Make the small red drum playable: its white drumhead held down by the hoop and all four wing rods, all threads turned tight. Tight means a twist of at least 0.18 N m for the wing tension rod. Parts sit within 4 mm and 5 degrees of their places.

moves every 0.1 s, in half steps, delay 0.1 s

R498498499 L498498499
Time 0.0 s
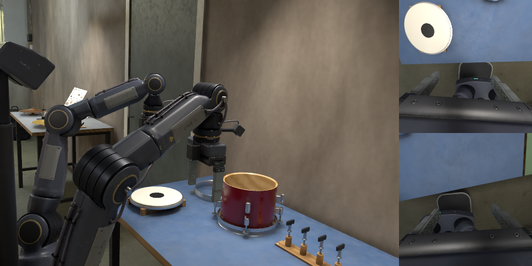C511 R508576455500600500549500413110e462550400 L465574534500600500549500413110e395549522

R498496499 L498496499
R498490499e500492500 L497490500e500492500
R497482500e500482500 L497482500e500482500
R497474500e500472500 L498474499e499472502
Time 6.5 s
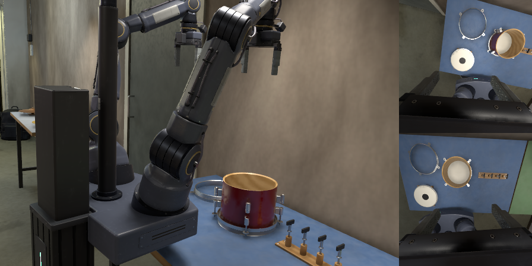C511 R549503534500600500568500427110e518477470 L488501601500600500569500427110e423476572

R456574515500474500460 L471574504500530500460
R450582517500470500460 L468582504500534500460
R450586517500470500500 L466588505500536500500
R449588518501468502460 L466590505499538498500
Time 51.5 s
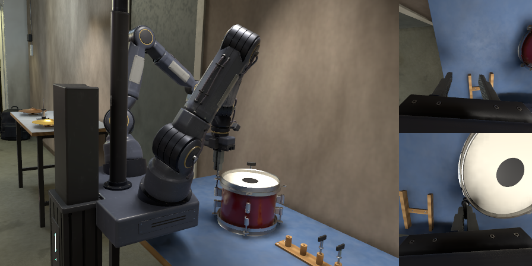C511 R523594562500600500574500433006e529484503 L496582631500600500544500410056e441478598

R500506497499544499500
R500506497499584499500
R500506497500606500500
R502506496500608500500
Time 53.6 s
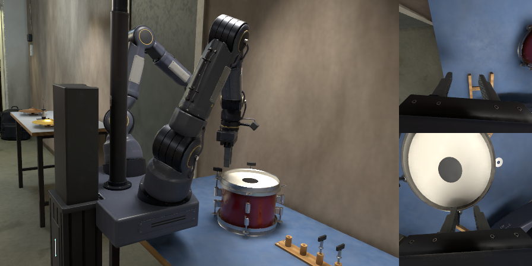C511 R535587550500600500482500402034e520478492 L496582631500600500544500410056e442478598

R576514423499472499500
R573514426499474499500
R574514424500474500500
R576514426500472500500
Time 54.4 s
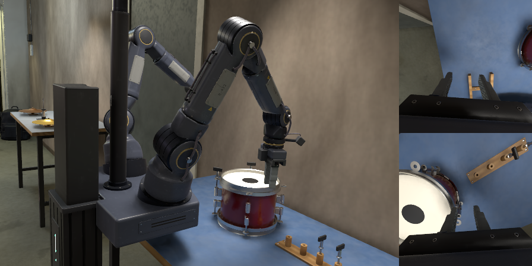C511 R568595518500600500523500403034e527482480 L496582631500600500544500410056e441478598

R570538431500472500500e544528486
R571540430499472499500
R570540431499472499500
R567540434501474499500
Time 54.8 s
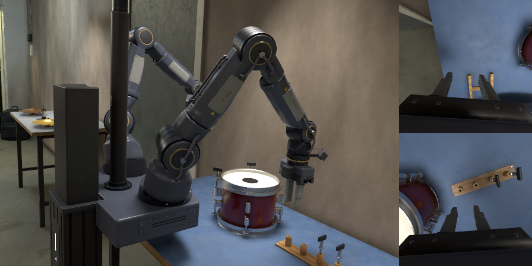C511 R584604504500600500542500409034e537488477 L496582630500600500544500410056e441478598

R568542433501474499500
R564542434499476499500
R550540448499482499500
R534534466500490497500
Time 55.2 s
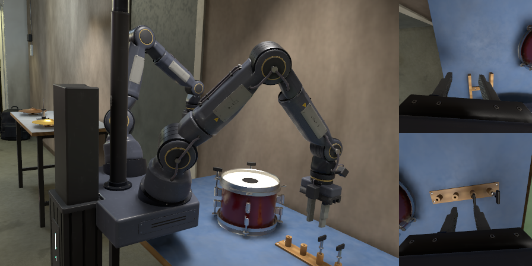C511 R596612491500600500556500417034e544495473 L496582630500600500544500410056e441478598

R516518485
hold
R497498500500500500500
hold
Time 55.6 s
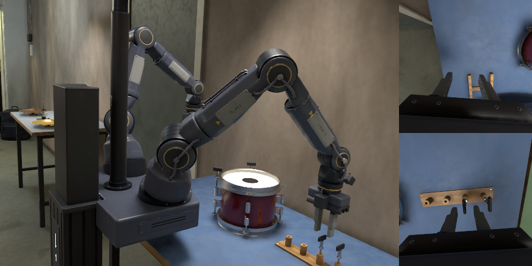C511 R599616488501600500558500419034e548499472 L496582630500600500544500410056e441478598

hold
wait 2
R497496503
hold
hold
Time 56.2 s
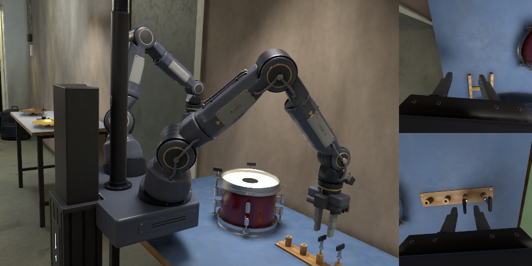C511 R599615488500600500558500419034e548499472 L496582630500600500544500410056e441478598

hold
R499514499499500501500
R499528499
R499532499499500501500
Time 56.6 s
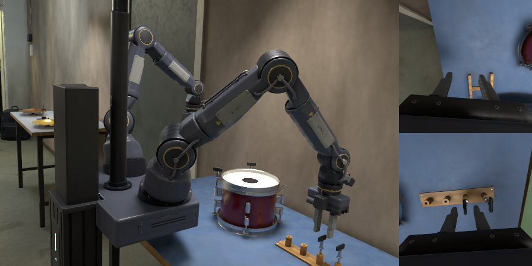C511 R599619488500600500558500419034e550501473 L496582630500600500544500410056e441478598

R497524500
R497512500
hold
hold
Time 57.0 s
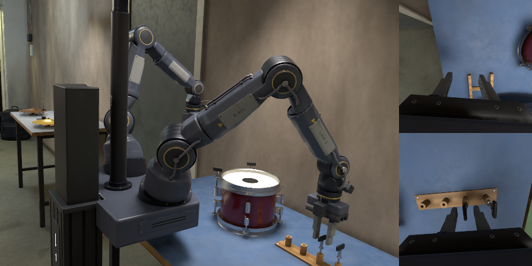C511 R599622488499600499558500419034e552503473 L496582630500600500544500410056e441478598

R499498499500500500466
hold
hold
hold
R497498500
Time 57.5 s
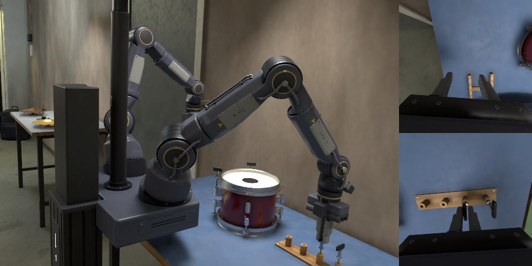C511 R599622488499600499558500419008e552503473 L496582630500600500544500410056e441478598

hold
R497490500
R497476500500500497500
R497454500
R497432500501500499500
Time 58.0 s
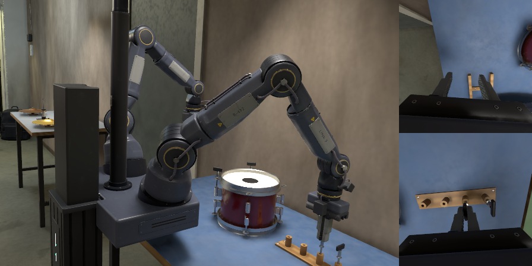C511 R599620488500600499558499419008e551502473 L496582630500600500544500410056e441478598

R494418514501494501500
R488414539500482500500
R483422566500474500500
R478440584500468500500
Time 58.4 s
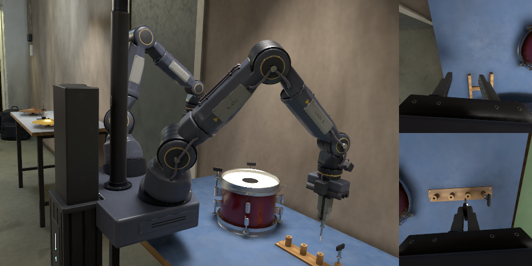C511 R598604492501600500563500422008e542493472 L496582630500600500544500410056e441478598

R475450595500464500500
R473452600500462500500
R473452597500464500500
R475452595500464500500
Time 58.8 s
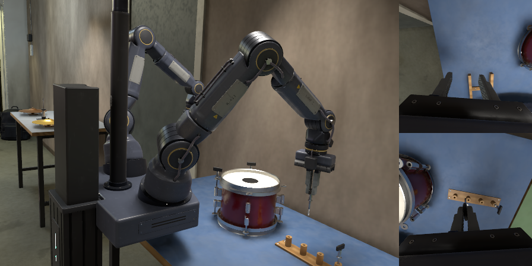C511 R593592512501600500581499441008e538489477 L496582630500600500544500410056e441478598

R475452598501462501500
R475454598501464501500
R475458598500464500500
R475462598500464500500e517512539
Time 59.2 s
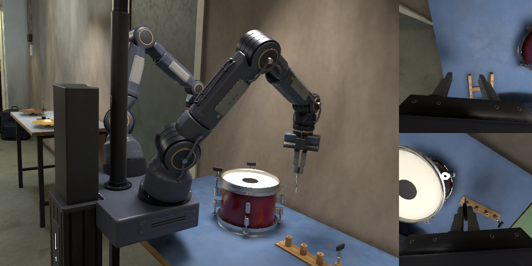C511 R588582533500600500594500465008e538488483 L496582630500600500544500410056e441478598

R478484581500468500500
R484514553500478500500
R492526529501486499500
R495516513
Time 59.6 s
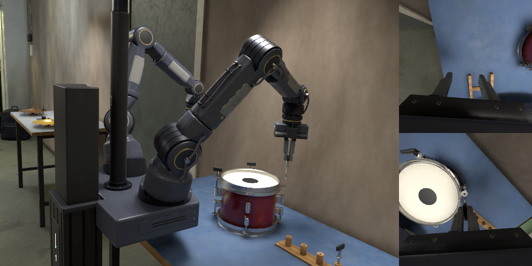C511 R584579550500600499599500488008e542491491 L496582631500600500544500410056e441478598

R496502501
hold
hold
hold
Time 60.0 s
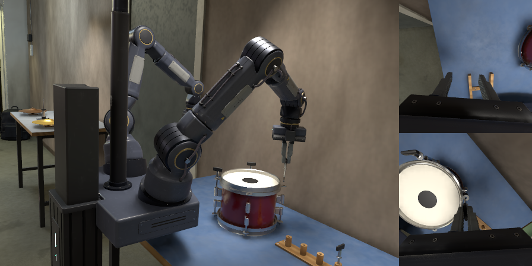C511 R583581552501600500600499490008e543492492 L496582631500600500544500410056e441478598

hold
R500500497
hold
R500498497
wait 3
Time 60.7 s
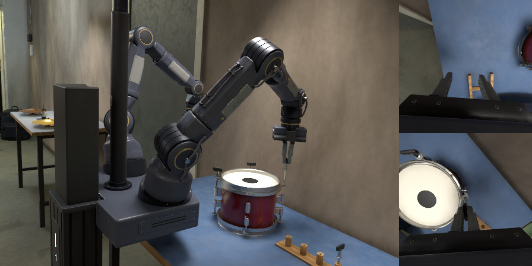C511 R584581552501600500600499490008e543492492 L496582631500600500544500410056e441478598

R499500499
R499502499
R499506499500500503500
R499508499
R499508499500500500500
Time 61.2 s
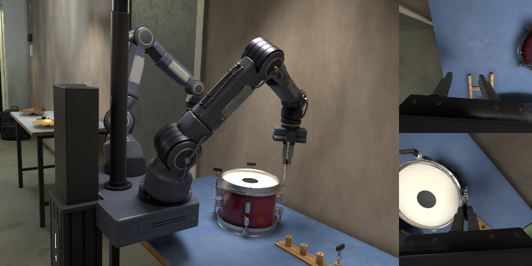C511 R584582552499600500600501490008e543492492 L496582630500600500544500410056e441478598

R496510498
R496510498
R499510499
hold
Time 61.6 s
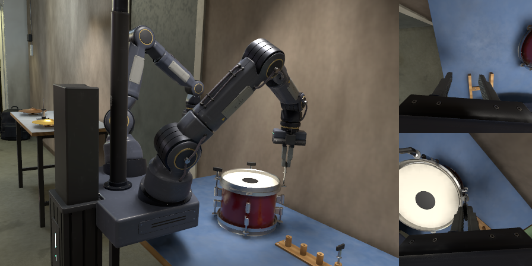C511 R584584552500600500600500490008e544493492 L496582631500600500544500410056e441478598

hold
hold
R499512499
R499526499
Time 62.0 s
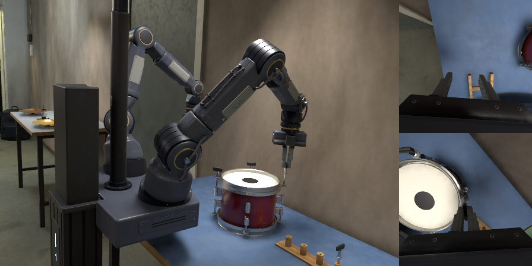C511 R584585552500600500600500490008e544493493 L496582630500600500544500410056e441478598

R499534499
R499534499
R497528500
R497522500
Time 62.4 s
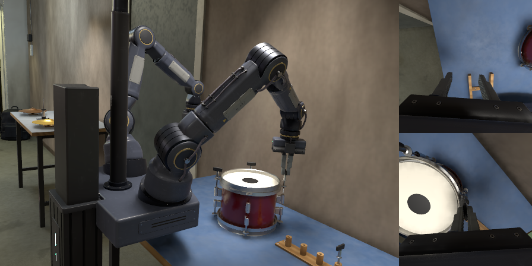C511 R584593552500600500600500490008e547496495 L496582631500600500544500410056e441478598

R497514500
R499510499500508500500
R499504499500544500500
R497502500501584499500
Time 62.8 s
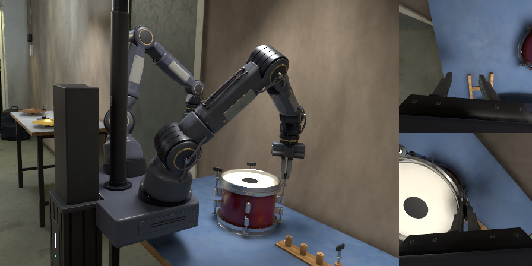C511 R584595552500600500599500484008e547496495 L496582630500600500544500410056e441478598

R497502500500604500500
R499502499500608500500
R499502499500606500500
R500502500500602500527
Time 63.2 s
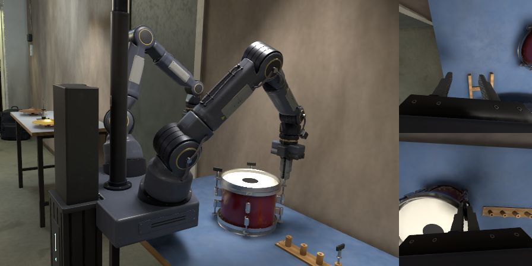C511 R584595552500600500561500421008e544494499 L496582631500600500544500410056e441478598

R500502500500564500500
hold
R499500499500504500500
R497498497
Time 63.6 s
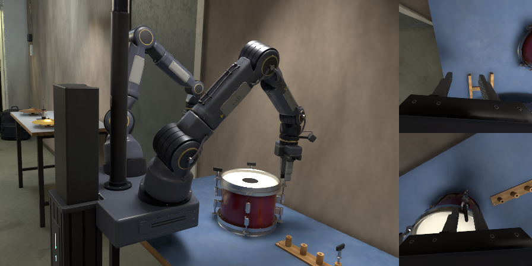C511 R584596552500600500527500404034e542493502 L496582631500600500544500410056e441478598

hold
hold
hold
R500470494500498500500
R503444483500496500500
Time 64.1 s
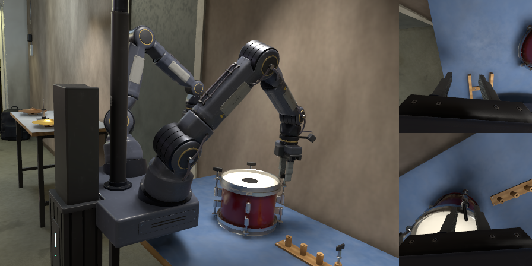C511 R584596552500600500527500404035e542493502 L496582631500600500544500410056e441478598

R513450452501492499500
R524472420500488500500
R528498402500488500500
R531516402500488500500
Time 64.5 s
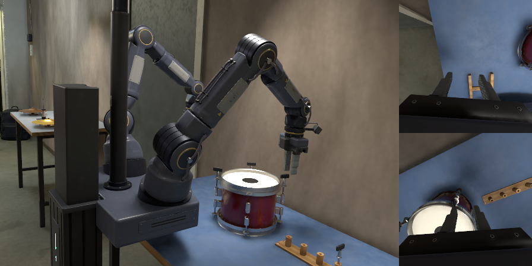C511 R587587542500600500533500405035e539489494 L496582631500600500544500410056e441478598

R530530403500488500500e513508455
R530536406500488500500
R527540406499488499500
R527538409499488499500
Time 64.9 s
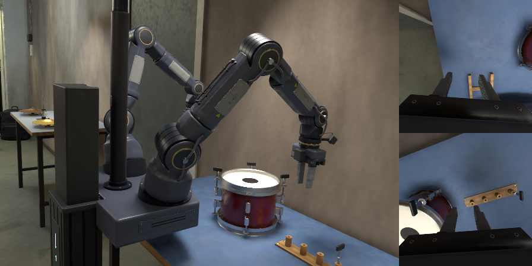C511 R594593521500600501541501409035e541490484 L496582630500600500544500410056e441478598

R527538409500488500500
R527538406500488500500
R527538409499488499500
R528540407499488499500
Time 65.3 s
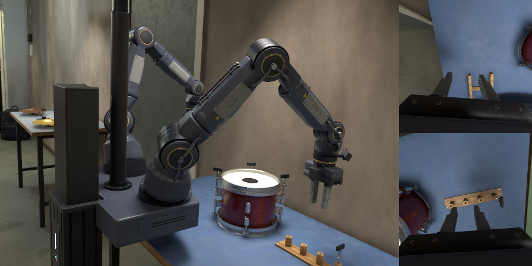C511 R600601502500600501549501413035e544494477 L496582630500600500544500410056e441478598

R527540412500488500500
R525542413500490500500
R519536433499492499500
R511530456
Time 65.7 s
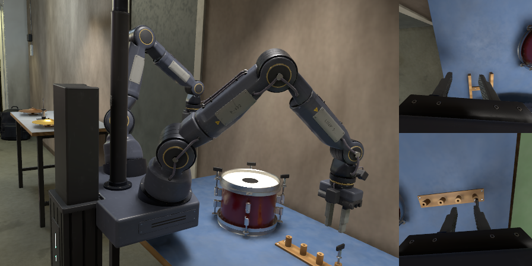C511 R606611482499600500557501418035e549500470 L496582630500600500544500410056e441478598

R505518479500498500500
hold
R497498500
hold
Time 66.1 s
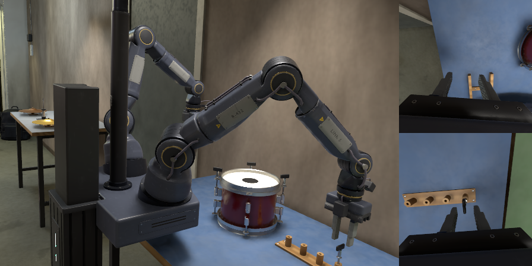C511 R608615476499600500559501419035e551504467 L496582630500600500544500410056e441478598

hold
hold
hold
R496496501
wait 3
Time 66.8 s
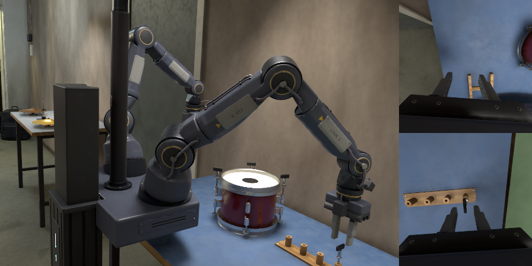C511 R608615476499600500559500419035e551503468 L496582630500600500544500410056e441478598

R497514500500500497500
R499530499502500496500
R497532497
R497524500
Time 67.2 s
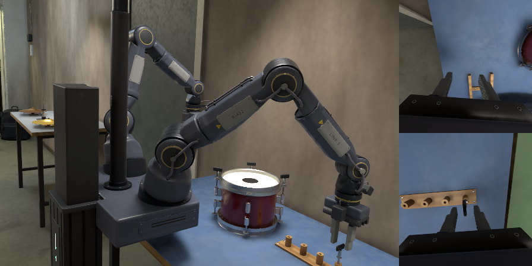C511 R608619476501600501559500419035e552505467 L496582630500600500544500410056e441478598

R497512500
R497504500
hold
R497498500500500500466
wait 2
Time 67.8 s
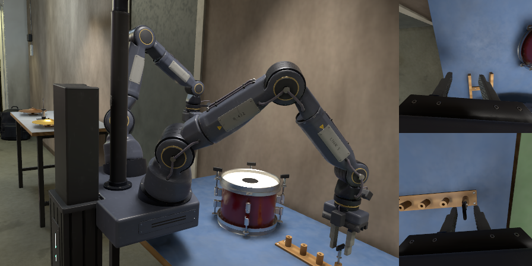C511 R608622476501600501559500419035e554507467 L496582630500600500544500410056e441478598

hold
hold
hold
hold
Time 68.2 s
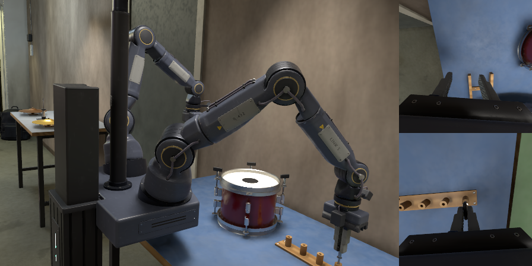C511 R608622476501600501559500419008e554507467 L496582630500600500544500410056e441478598

hold
R499494501
R500482500
R500464500499500501500
R499442501
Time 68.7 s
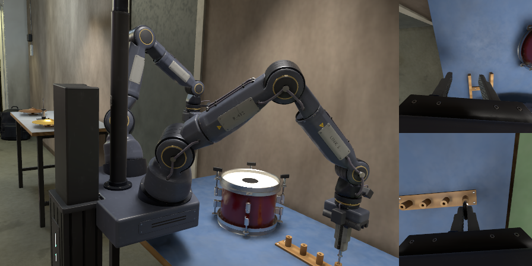C511 R608620476501600501559500419008e553506467 L496582630500600500544500410056e441478598

R494424505
R477418519500492500500
R457418536500482500500
R436436552499474501500
